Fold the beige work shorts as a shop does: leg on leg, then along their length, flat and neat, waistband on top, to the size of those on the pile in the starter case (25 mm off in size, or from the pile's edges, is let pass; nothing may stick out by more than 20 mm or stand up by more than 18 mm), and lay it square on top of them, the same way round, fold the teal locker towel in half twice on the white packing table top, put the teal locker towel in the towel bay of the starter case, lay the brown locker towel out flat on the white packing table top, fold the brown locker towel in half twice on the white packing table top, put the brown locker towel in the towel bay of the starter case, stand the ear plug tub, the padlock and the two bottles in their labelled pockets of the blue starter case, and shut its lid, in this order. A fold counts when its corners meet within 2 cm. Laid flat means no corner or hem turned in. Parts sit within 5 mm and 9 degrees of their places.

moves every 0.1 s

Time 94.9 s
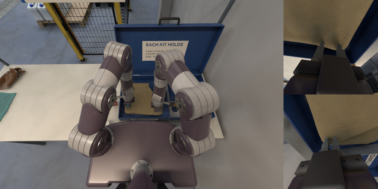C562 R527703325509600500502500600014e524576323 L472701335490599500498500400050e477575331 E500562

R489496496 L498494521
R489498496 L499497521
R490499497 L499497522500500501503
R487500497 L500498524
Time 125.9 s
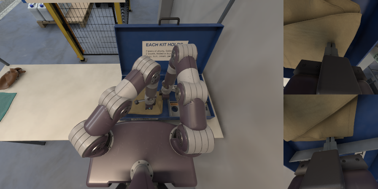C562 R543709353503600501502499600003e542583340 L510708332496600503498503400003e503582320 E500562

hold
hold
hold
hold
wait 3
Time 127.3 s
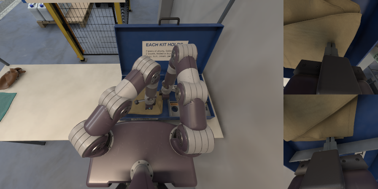C562 R543709353503600501502499600003e542583340 L510708332496600503498503400003e503582320 E500562

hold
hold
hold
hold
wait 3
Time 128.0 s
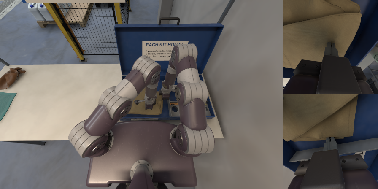C562 R543709353503600501502499600003e542583340 L510708332496600503498503400003e503582320 E500562

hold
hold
R499507501
R498506502
R498506503
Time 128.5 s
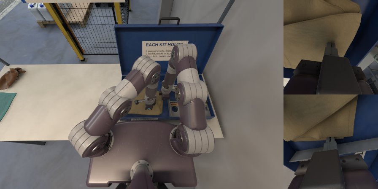C562 R543709352503600501502499600003e542583340 L510708331496600503498503400003e503582320 E500562

R498506504
R497506505
R497506506
R497506508
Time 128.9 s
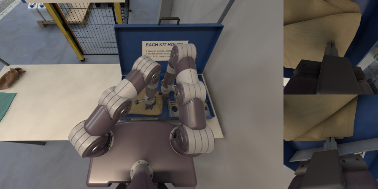C562 R543709353504600500502500600003e541583341 L509708332496600503498503400003e503582320 E500562

R497506510
R497506511
R498506512
R498506513
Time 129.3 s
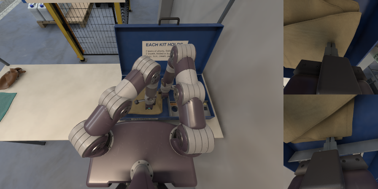C562 R542709355504600499502500600003e541584341 L510708332496600503498503400003e503582320 E500562

R498506513501500500500
R499506511
hold
hold
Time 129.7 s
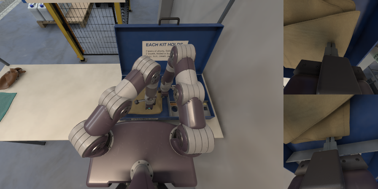C562 R542709357503600499501501600003e541584341 L510708332496600503498503400003e503582320 E500562

hold
hold
hold
hold
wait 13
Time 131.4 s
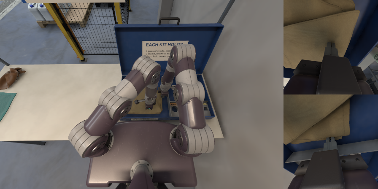C562 R542709358503600500501500600003e541584341 L510708332496600503498503400003e503582320 E500562

hold
hold
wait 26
L498500498
L498498499
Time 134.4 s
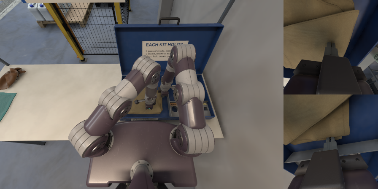C562 R542709358503600500502500600003e541584341 L510708332496600503498503400003e503582320 E500562

hold
R500506502
R500506503 L499500499
R500506504
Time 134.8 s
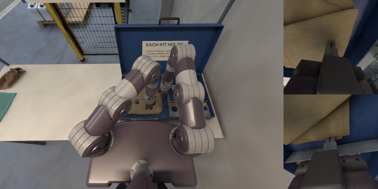C562 R542709358503600500501500600003e541584341 L510707332496600503498503400003e503581320 E500562

R500506506
R499506507
R499506509
R499506510
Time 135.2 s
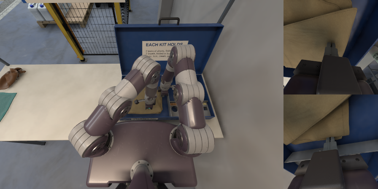C562 R542709360503600499501501600003e541585342 L509707332496600503498503400003e503581320 E500562

R499506509
hold
hold
hold
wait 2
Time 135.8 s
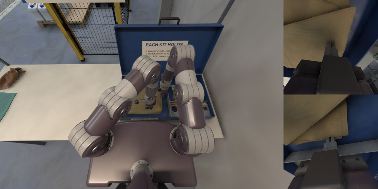C562 R542709361503600500501500600003e541585341 L509707332496600503498503400003e503581320 E500562

L499501501
hold
L499501501
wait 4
R500502503 L499496500
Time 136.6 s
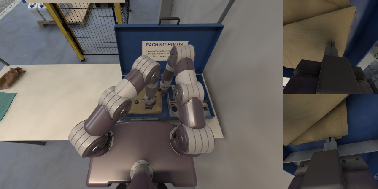C562 R542709361503600500501500600003e541585341 L509707332496600503498503400003e503581320 E500562

R500497503 L498491500
R500491502 L498487500
R499485499500500500497 L497485500
R498482496 L495485499500500501500
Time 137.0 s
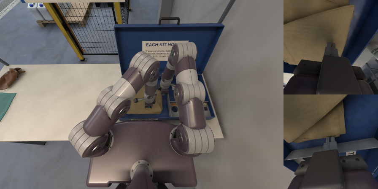C562 R541704360503600500502500600004e541581339 L508701331495600503498503400003e501576318 E500562

R498483495 L492486499
R497484493 L488488501500500502500
R495485492 L485489503
R493487490500500499507 L484490503499500501500
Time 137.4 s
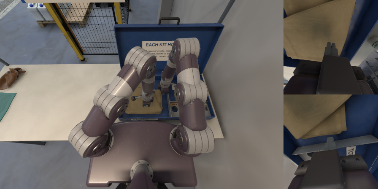C562 R540698358503600500502500600000e540575337 L503696332493600502498502400003e497571318 E500562

R492488489 L483491503499500502500
R493490489500500500500 L484494503
R494493491 L487496502
R497496494 L492498501
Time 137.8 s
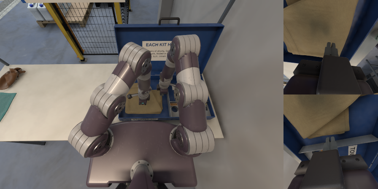C562 R537694354504600501502499600004e538570334 L498694334492600502498501400003e493568320 E500562

L497499500
hold
R499500499
hold
hold
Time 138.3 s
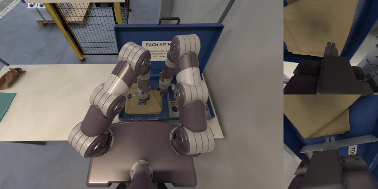C562 R537694354504600500502500600004e537570334 L497694334492600502498501400003e493568320 E500562

L499499498
R499499499
hold
hold
R494500504500497500505 L494499498500498500500
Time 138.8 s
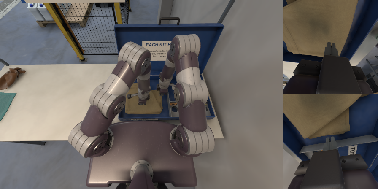C562 R537694354504600500502500600004e537570334 L497694334492600502498501400003e493568320 E500562

R488501509500494501514 L488498497500496500500
R484502513500492501500 L483497497501495500500
R482502516500490501510 L480497497501494500500
R480502517500489501500 L477496497501493499500
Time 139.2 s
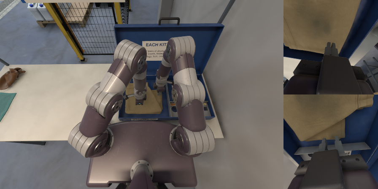C562 R531695360503600500490500599028e533572335 L491693333492600502506502400003e489566321 E500562

R478502519500488501511 L476496497500493499500
R477502520500488501500 L476496496500493500500
R478502520500488501509 L476497496501492500500
R479502518501488501500 L477497496501493500500
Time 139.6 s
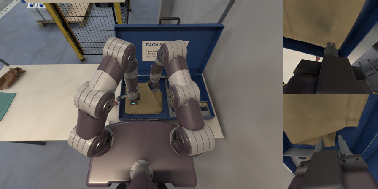C562 R521696369502600500471501596048e528578336 L481691332493600501517503402003e480564321 E500562

R481502516501490501506 L479497496500494500500
R484502514500492501500 L482497496500494500500
R488501511500493501500 L486498497500496500500
R494500506 L493499498500498500500
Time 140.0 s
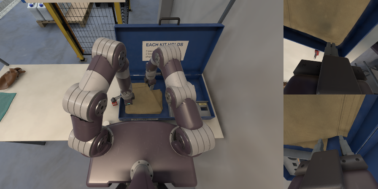C562 R514697375501600500459501591054e525583337 L473690331494600501525503403003e473563320 E500562

L498499498500499501500
R500499499
hold
hold
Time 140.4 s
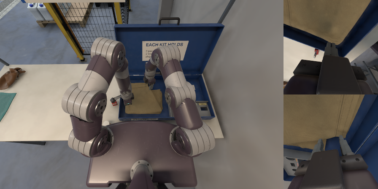C562 R514697376500600500458500591054e525583337 L472690331493600501526503403003e473563320 E500562

hold
R501499499
hold
R501499499
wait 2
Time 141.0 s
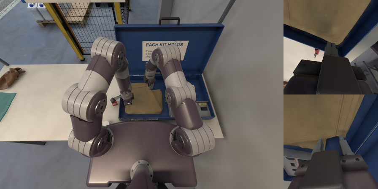C562 R514697376500600500458500591054e525583337 L472690331493600501526503403003e473563320 E500562

R495505502
R490510505500502500500
R489511506500503500500
R491511505501503500500
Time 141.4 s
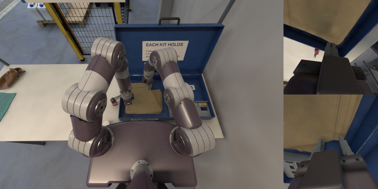C562 R511701378500600500460501592054e523588338 L472690331493600501526503403003e473563320 E500562

R495511503
R498510501500501500500
R501510499
R502510499
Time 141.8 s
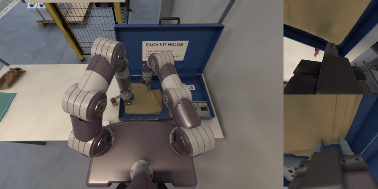C562 R510706379501600499462501593054e522593339 L472690331493600501526503403003e473563320 E500562

R504509499
R505507499
R505507498
R504506498500501500500
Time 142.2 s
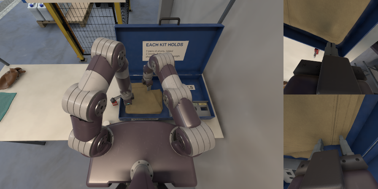C562 R511708380500600500462500593054e523595340 L473690332493600501526503403003e473563321 E500562

hold
hold
hold
R504496498 L499497500500497500504
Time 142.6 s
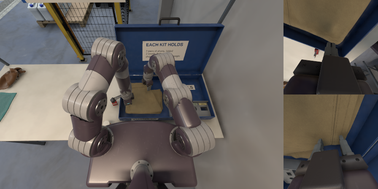C562 R511708380499600500463500593054e523595340 L473690332493600501526503403003e473564321 E500562

R504485497500502499500 L497495501501495499506
R503477498500503499500 L496494501501493499500
R502473497500504500497 L494493500501492500504
R503475496500508500500 L493492500500491500500
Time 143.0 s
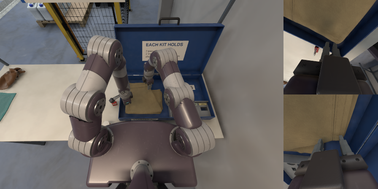C562 R512699378500600500467500594052e524586337 L470688332494600501535504407012e470561320 E500562

R504478495500512500500 L493492501500490499504
R505480495500514500500 L492492501501490499500
R506479494500514499500 L491492502501489500504
R508479492499515499500 L490491501500488500500
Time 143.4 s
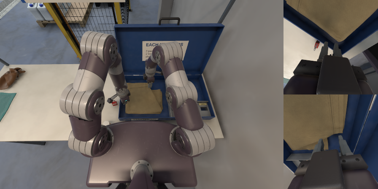C562 R514690376500600501486499599051e525577335 L467684333495600501550504413020e467558320 E500562

R509479491499516500500 L490491501500488499504
R511480491500516500500 L489491503501488499500
R513480490500517500497 L488491503500487499503
R514481488499517500500 L488490503500487499500
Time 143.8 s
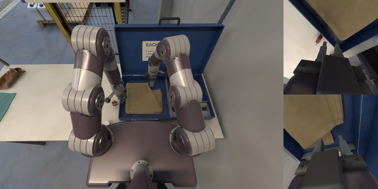C562 R519681373500600501511499599048e529568332 L462680335496600501566503425027e462554322 E500562

R515483487499517500500 L488491503500487499504
R517484486500517500500 L488491503500487499500
R519485486500516499500 L488490503500487499503
R520487484499516499500 L488490504500487499500
